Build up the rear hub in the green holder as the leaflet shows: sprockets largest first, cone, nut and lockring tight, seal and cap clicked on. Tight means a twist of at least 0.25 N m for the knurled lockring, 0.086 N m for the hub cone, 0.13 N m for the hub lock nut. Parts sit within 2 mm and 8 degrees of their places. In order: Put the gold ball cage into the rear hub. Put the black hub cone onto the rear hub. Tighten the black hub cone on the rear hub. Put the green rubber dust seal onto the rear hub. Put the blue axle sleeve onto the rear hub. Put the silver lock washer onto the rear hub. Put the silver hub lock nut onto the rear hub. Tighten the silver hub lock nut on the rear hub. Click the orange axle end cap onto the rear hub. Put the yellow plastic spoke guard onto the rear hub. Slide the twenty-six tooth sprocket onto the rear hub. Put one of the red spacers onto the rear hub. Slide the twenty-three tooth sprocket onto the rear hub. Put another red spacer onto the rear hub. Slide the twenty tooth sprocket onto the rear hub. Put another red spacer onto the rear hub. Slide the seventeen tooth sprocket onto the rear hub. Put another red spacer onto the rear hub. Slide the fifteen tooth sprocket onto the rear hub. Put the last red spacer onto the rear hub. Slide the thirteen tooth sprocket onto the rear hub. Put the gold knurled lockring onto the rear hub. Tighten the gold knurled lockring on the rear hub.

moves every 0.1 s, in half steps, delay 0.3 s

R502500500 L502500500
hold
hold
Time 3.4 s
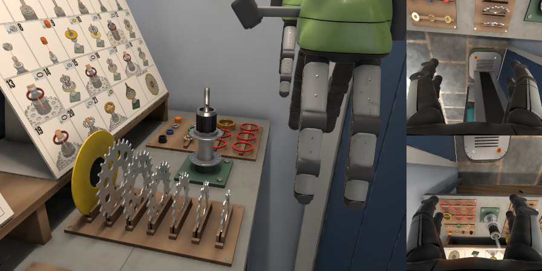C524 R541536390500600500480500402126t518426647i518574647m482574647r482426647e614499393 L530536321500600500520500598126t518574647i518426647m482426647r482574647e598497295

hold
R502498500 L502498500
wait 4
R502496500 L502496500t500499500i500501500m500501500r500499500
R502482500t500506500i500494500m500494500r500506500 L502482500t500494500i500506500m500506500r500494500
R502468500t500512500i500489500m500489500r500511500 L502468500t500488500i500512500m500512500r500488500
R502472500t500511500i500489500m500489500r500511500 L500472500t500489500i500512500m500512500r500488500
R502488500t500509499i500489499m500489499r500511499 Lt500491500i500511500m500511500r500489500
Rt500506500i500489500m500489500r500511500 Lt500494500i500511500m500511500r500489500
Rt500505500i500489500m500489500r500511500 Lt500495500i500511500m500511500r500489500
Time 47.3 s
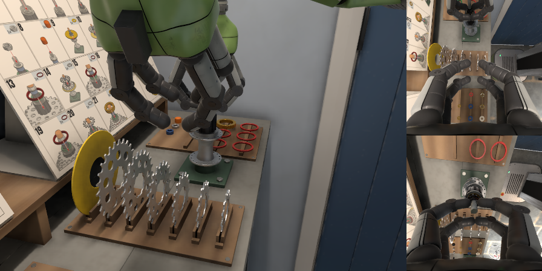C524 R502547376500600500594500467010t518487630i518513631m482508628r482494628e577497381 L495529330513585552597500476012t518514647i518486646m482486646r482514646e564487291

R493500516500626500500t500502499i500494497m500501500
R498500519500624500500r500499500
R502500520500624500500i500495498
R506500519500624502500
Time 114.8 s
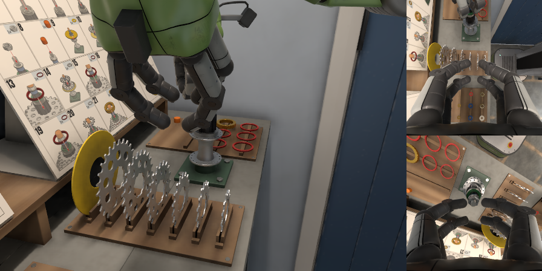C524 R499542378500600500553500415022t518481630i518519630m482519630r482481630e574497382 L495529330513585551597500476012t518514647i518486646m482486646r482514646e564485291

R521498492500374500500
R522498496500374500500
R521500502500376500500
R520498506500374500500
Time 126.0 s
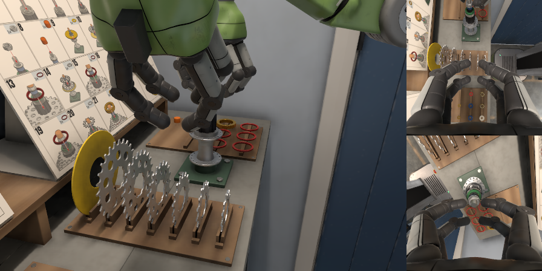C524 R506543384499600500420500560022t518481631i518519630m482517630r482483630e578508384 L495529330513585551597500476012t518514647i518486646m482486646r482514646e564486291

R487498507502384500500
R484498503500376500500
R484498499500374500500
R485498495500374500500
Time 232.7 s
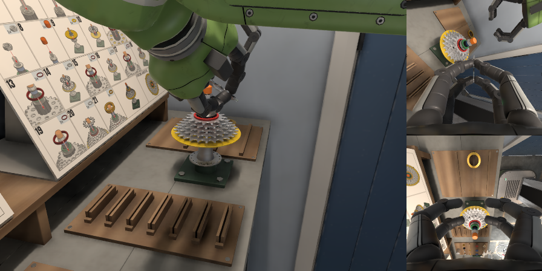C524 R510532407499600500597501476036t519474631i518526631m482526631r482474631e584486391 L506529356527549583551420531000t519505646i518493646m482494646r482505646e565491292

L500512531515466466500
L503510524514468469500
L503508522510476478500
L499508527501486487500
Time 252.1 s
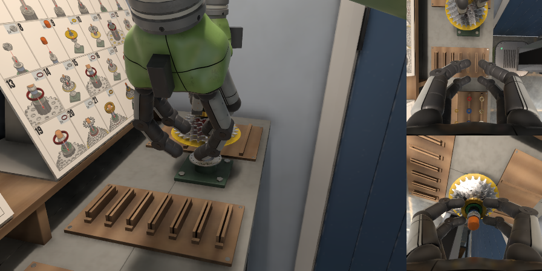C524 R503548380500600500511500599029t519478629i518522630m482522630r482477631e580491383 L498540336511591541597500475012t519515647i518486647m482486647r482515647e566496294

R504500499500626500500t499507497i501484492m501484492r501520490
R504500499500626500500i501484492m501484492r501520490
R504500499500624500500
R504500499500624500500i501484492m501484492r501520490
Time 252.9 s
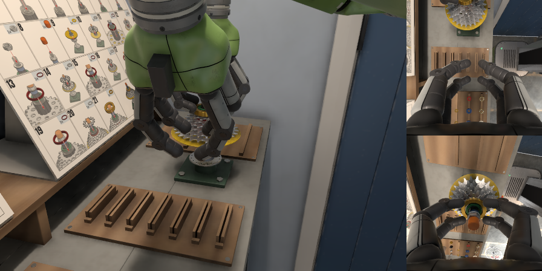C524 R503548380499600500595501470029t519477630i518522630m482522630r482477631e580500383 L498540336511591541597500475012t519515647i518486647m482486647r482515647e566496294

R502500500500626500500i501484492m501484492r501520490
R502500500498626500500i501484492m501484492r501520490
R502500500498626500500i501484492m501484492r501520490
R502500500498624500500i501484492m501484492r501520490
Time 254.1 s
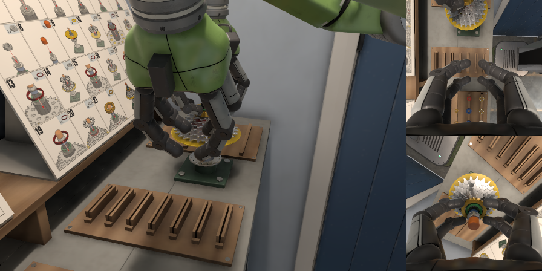C524 R503548380500600500402500481029t519477630i518522630m482522631r482477631e577508383 L499540336511591541597500475012t519515647i518486647m482486647r482515647e566496294

Rt500497500i500503500m500503500r500498500
Rt500497500i500503500m500503500r500497500
R502498500500500502500t500496500i500505500m500505500r500494500
Ri500504500r500496500
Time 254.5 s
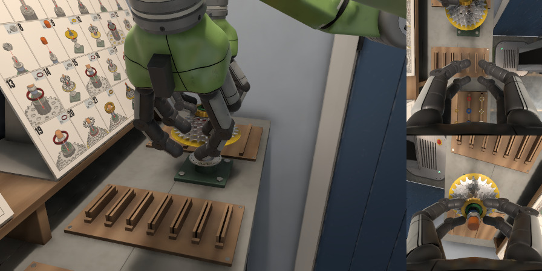C524 R503549380501600500400501499032t519475630i518523630m482523631r482476631e577509383 L498540336511591541597500475012t519515647i518486647m482486647r482515647e566496294

Rt499498501
R502498502500492500500
R502498502500450500500i500501500r500500499
R502498500500404500500
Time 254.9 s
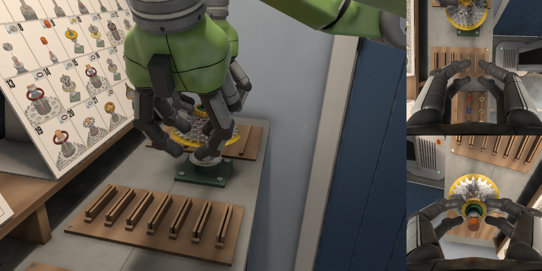C524 R503549380500600501400500499040t519471630i518528630m482528631r482471631e577509382 L499540336511591541597500475012t519515647i518486647m482486647r482515647e566496294

R504498499500380500500
R504498499500374500500
R504498501500372500500
R502500502500372500500
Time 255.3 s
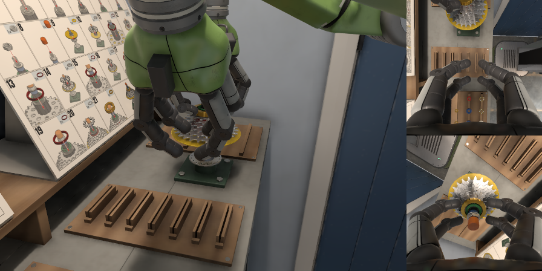C524 R503549380500600500415500447041t518471631i518528631m482528631r482471630e577507382 L498540336511591541597500475012t519515647i518486647m482486647r482515647e566496294

R502500500500374500500
R502498500500374500500
R502498502500374500500
R502500502500374500500
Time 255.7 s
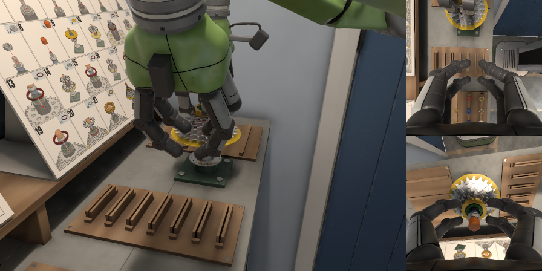C524 R503549380500600500488500401041t518471631i518528631m482528631r482471630e578505383 L499540336511591541597500475012t519515647i518486647m482486647r482515647e566496294

R502500500500374500500
R502498500500374500500
R502498500500374502500
R502500502500374502500
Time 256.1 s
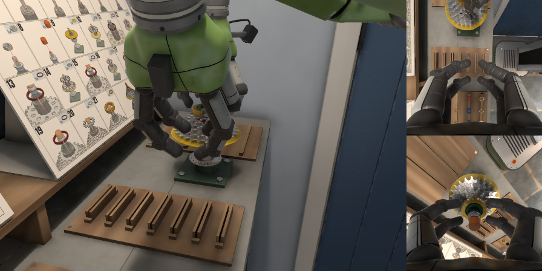C524 R503549380500600499578499437041t518471631i518529631m482528631r482471630e579502383 L498540336511591541597500475012t519515647i518486647m482486647r482515647e566496294

R502498502500374502500
R502498500500374500500
R502498500500372500500
R502498500500374502500
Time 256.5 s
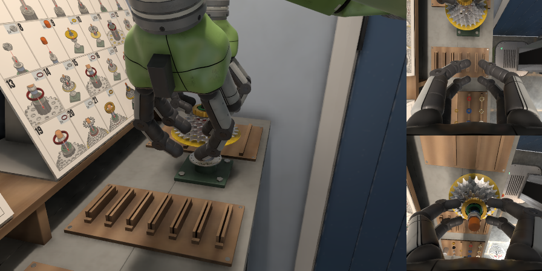C524 R503549380500600500600500509041t518471631i518529631m482528631r482471630e580498383 L498540336511591541597500475012t519515647i518486647m482486647r482515647e566496294

R502498500500374502500
R502500500500374500500
R502498500500372500500
R502498502500374500500t500503500i500497500m500497500r500503500
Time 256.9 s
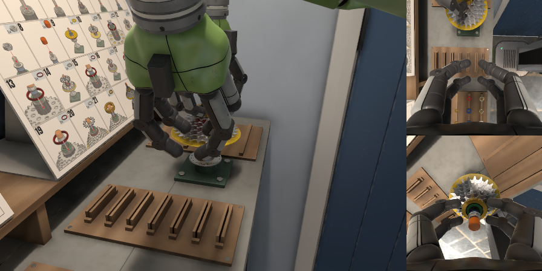C524 R503549380500600500555500583041t518471631i518529631m482528631r482471630e580495383 L498540336511591541597500475012t519515647i518486647m482486647r482515647e566496294

R502498502500374502500t500505500i500495500m500495500r500508500
R502498500500382500500t500505500m500495500r500505500
R504500499500422500500i500495500m500495500r500505500e500476500 Le498502500
Rt500502500i500495500m500495500r500505500
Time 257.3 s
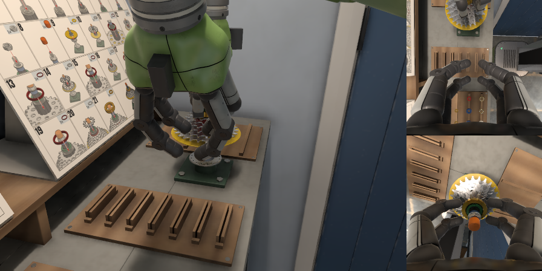C524 R503549380500600500469500595037t518474631i518526630m482526631r482474630e580491383 L498540336511591541597500475012t519515647i518486647m482486647r482515647e566496294

Rt500497500i500499500m500499500r500501500
Rt500501498i500495498m500493497r500506498
Rt500505497i500489495m500488494r500511495
R502500500500500500500t500509496i500485493m500484492r500515493
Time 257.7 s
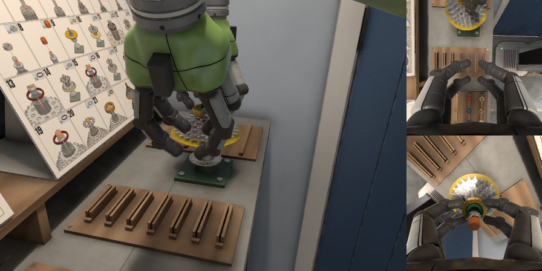C524 R503549380500600500439500579031t518476631i518523631m482524631r482477631e581488383 L499540336511591541597500475012t519515647i518486647m482486647r482515647e566497294

hold
R502500500500508500500i500486493
R502500500500550500500
R502500500500594500500
R502500500500620500500
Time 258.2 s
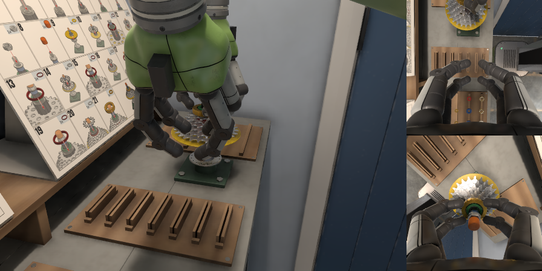C524 R503549380500600500440500580031t518476630i518523630m482523631r482477631e580488383 L499540336511591541597500475012t519515647i518486647m482486647r482515647e566497294

R502500500500626500500
R502500500500626500500
R502500500500626500500
R502500500500626500500
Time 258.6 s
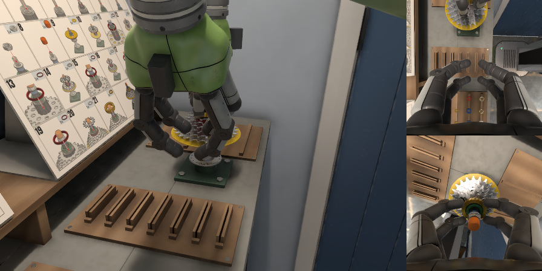C524 R503549380500600499511501599031t518476630i518523630m482523631r482477631e580491383 L499540336511591541597500475012t519515647i518486647m482486647r482515647e566497294

R502500500500624500500
R502500500502626500500
R502500500500626500500
R502500500500626500500
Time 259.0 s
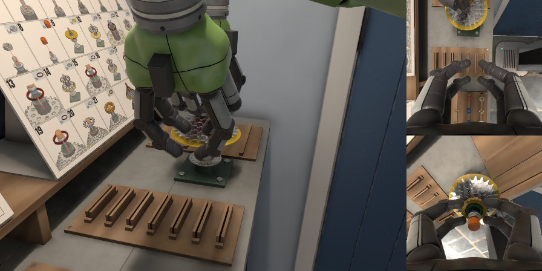C524 R503549380500600499584501555031t518476630i518523630m482523631r482477631e580496383 L499540336511591541597500475012t519515647i518486647m482486647r482515647e566497294

R502500500500624498500
R502500500500624498500
R502500500500626500500
R502500500500626500500
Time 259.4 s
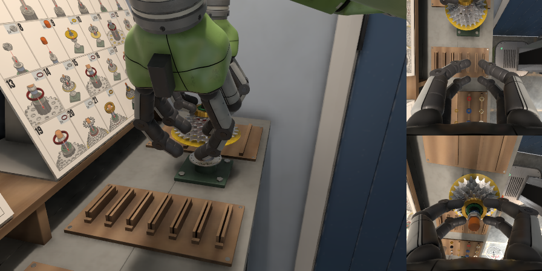C524 R503549380500600500592500460031t518476630i518523630m482523631r482477631e579499383 L499540336511591541597500475012t519515647i518486647m482486647r482515647e566497294

R502500500500624500500
R502500500498626500500
R502500500498626500500
R502500500498626498500
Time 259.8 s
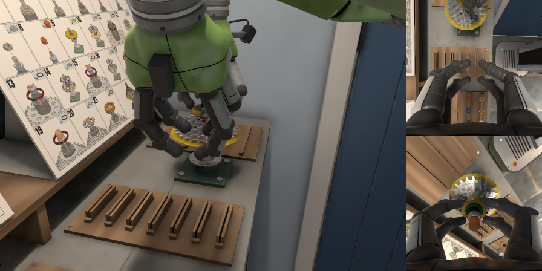C524 R503549380500600500537500407031t518476630i518523630m482523631r482477631e579503383 L499540336511591541597500475012t519515647i518486647m482486647r482515647e566497294

R502500500500624498500
R502500500500624500500
R502500500500626500500
R502500500498626500500
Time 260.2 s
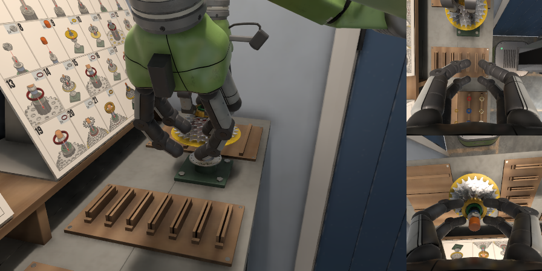C524 R503549380500600500442500418031t518476630i518523630m482523631r482477631e578506383 L498540336511591541597500475012t519515647i518486647m482486647r482515647e566497294

R502500500498618500500t500506498i500489496m500488495r500512495
R502500500500580500500t500502499i500496498m500496498r500504498
R502500500500540500500t500499500i500501500m500501500r500499500
R502500500500514502500t500498500
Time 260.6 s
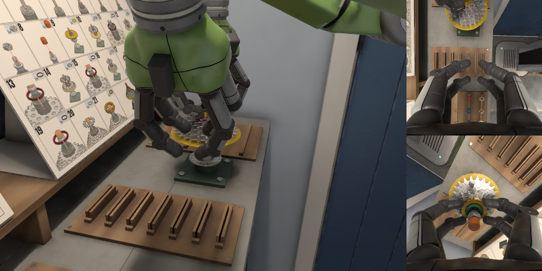C524 R503549380500600500402500480031t518476630i518523630m482523631r482477631e577509383 L499540336511591541597500475012t519515647i518486647m482486647r482515647e566497294

Rt500497500i500503500m500503500r500498500
R502500500500500500500t500497500i500503500m500503500r500497500
Rt500497500i500504500m500504500r500496500
R502498502i500504500m500503500r500496500
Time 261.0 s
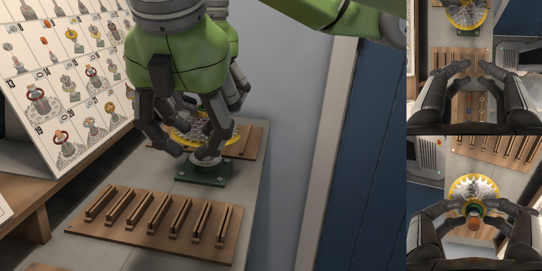C524 R503549380500600500400500499033t518474630i518523630m482524631r482476631e577509383 L498540336511591541597500475012t519515647i518486647m482486647r482515647e566497294

hold
R502498502500492500500
R502498500500450500500
R502498500500404500500
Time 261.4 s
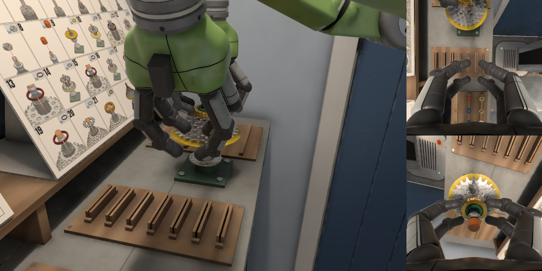C524 R503549380500600500400500499040t518471630i518528631m482528631r482472631e577509383 L498540336511591541597500475012t519515647i518486647m482486647r482515647e566497294

R504498499500378502500
R502498502500374502500t500500501
R502498500500374500500
R502498500500374500500
